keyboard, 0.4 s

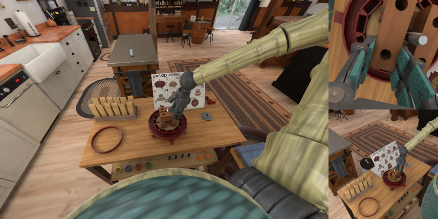R 69 527 469, -20 98 -3, -15 -1 99, 33. Base. Camera 705, 0 72 69, 100 0 0

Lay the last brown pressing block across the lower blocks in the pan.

> a1 f10 x33
